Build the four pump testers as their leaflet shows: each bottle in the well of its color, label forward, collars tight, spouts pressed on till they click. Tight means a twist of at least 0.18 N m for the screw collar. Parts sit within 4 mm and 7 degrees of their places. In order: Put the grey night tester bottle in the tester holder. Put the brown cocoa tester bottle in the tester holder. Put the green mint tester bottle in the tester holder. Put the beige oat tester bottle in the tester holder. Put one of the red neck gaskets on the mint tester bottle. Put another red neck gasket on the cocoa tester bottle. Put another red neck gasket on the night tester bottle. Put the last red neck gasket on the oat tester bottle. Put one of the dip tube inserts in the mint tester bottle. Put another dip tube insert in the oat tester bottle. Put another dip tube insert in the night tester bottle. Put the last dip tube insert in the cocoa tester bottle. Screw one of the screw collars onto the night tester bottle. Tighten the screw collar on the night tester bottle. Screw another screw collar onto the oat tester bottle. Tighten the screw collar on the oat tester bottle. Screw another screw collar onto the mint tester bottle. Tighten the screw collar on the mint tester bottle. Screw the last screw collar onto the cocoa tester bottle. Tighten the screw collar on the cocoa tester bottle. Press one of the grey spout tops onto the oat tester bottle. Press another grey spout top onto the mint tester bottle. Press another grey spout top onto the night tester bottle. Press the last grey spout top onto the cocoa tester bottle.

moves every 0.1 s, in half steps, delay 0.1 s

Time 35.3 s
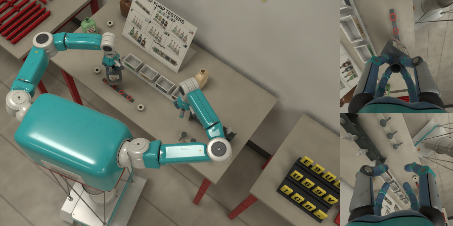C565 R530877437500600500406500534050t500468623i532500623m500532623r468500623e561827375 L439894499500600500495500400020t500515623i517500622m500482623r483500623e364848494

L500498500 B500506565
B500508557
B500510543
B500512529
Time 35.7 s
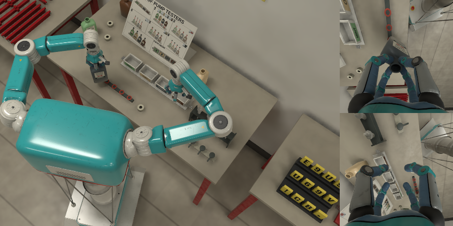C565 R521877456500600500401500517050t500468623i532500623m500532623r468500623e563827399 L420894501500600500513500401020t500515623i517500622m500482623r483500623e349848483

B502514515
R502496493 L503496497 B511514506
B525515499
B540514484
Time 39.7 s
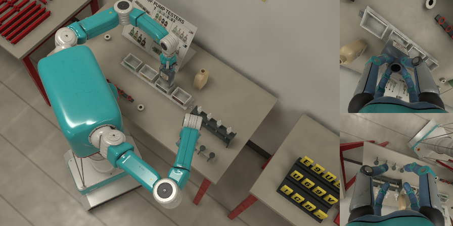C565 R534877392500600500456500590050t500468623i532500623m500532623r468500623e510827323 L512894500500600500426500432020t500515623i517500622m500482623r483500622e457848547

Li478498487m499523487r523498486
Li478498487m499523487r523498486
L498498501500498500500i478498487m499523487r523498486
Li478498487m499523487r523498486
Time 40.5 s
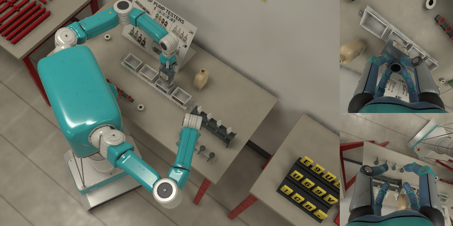C565 R534877392500600500456500590050t500468623i532500623m500532623r468500623e510827323 L512894500500600500427500432020t500515623i517500622m500482623r483500622e457848547

L484506482500502500500i478498487m499523487r523498486
R498498501 L488518492502502499500i478498487m499523487r523498486
R502498506 L496534500i478498487m499523487r523498486
L497546499i478498487m499523487r523498486
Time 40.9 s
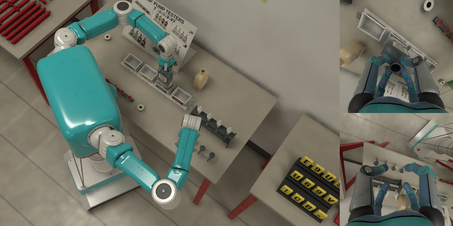C565 R534877392500600500456500590050t500468623i532500623m500532623r468500623e510827324 L510897498500600501426500433020t500515623i517500622m500482623r483500622e457850547

R496496495 L496552495501502502500i478498487m499523487r523498486
L499544496i478498487m499523487r523498486
L500530500i478498487m499523487r523498486
L500512500i477498487m499523487r523498486
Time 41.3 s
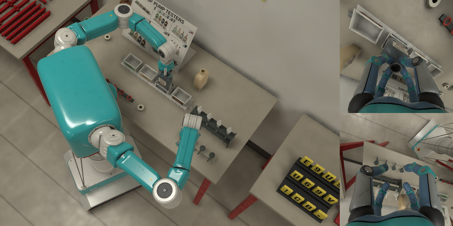C565 R534877392500600500456500590050t500468623i532500623m500532623r468500623e510827324 L510907498499600501426500433020t500515623i517500622m500482623r483500622e457854547

Li477498487m499523487r523498486
L497498499i478498487m499523487r523498486
R497498499 Li478498487m499523487r523498486
Li478498487m499523487r523498486
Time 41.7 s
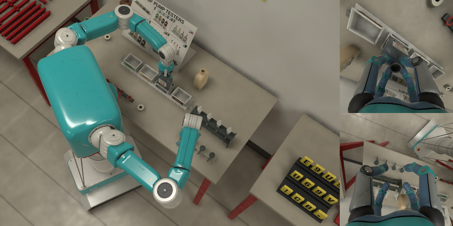C565 R534877392500600500456500590050t500468623i532500623m500532623r468500623e510827324 L510909498499600501426500433020t500515623i517500622m500482623r483500622e457855547

Li478498487m499523487r523498486
Lt500491496i487499494m499514494r514499494
Lt500499500i499500500m500501500r501500500
Lt500501500i501500500m500499500r499500500
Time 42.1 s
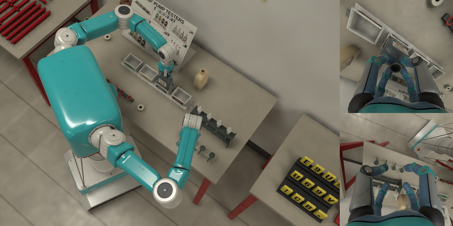C565 R534877392500600500456500590050t500468623i532500623m500532623r468500623e510827324 L510909498499600501426500433020t500515623i517500622m500481623r482500623e457855547

Lt500502500i502500500m500498500r498500500
Lt500503499i503500499m500497499r497500499
Lt500508500i507500500m500493500r493500500
Lt500510499i509500500m500491500r491500500
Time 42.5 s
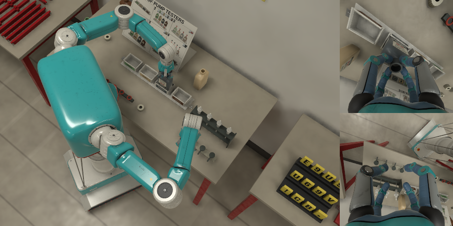C565 R534877392500600500456500590050t500468623i532500623m500532623r468500623e510827324 L510909498499600501426500433027t500519623i520500622m500478623r480500623e457855547

Lt500508500i506500501m500495501r494500501
Lt500504500m500498500r497500500
Lt500501500
L499488498
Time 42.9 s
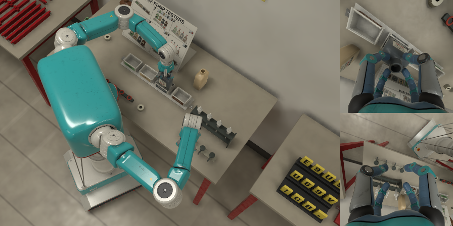C565 R534877392500600500456500590050t500468623i532500623m500532623r468500623e510827324 L510909498499600501426500433042t500527623i527500623m500472623r473500623e457855547

L497470499
L488454509499492498500
L471448529499476498500
L449456550500458500500
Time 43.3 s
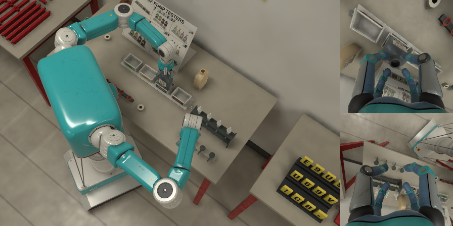C565 R534877392500600500456500590050t500468623i532500623m500532623r468500623e510827324 L509902500500600501429500430041t500527623i527500623m500473623r473500623e454852550

L428470569501438502500
L416484581501422502500
L412490586500412500500
L413494584500406500500
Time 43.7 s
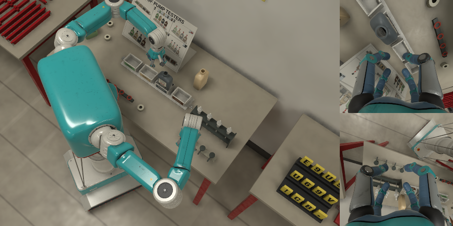C565 R534877392500600500456500590050t500468623i532500623m500532623r468500623e510827324 L496897513499600501463500407041t500527623i527500623m500473623r473500623e443850562

L416496581500402500500
L419496577501402502500
L421496576501402502500
L423494573500402500500
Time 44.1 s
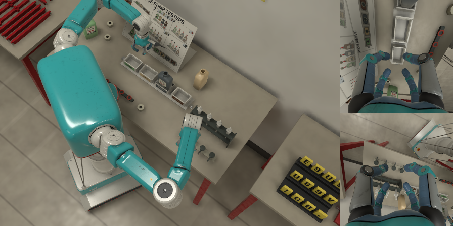C565 R534877392500600500456500590050t500468623i532500623m500532623r468500623e510827324 L476897533499600500541500409041t500527623i527500623m500473623r473500623e414847577

L425494572500402500500
L425496572501402502500
L427496572501402502500
L427496572503402501500
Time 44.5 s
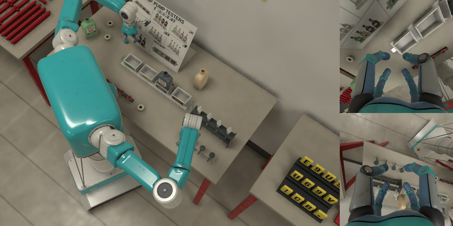C565 R534877392500600500456500590050t500468623i532500623m500532623r468500623e510827324 L462896547500600499587500451041t500527623i527500623m500473623r473500623e396842579

L428496574503404501500
L428494578500402500500
L427494582500402500500
L431496587503404501500
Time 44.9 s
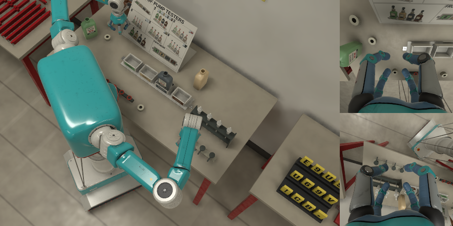C565 R534877392500600500456500590050t500468623i532500623m500532623r468500623e510827324 L447896564500600499597500523041t500527623i527500623m500473623r473500623e375832576

L437498598503402501500
L452498607500406500500
L474500614500412500500
L501504616503422501500
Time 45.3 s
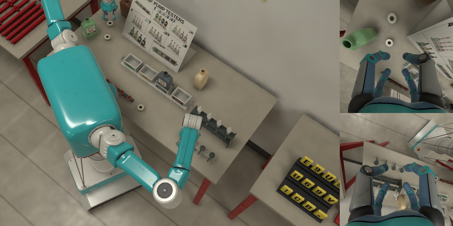C565 R534877392500600500456500590050t500468623i532500623m500532623r468500623e510827324 L433895588501600499552500586041t500527623i527500623m500473623r473500623e365824571

L526510615503434501500
L547516608503452501500
L561524594e588564532
L562524576
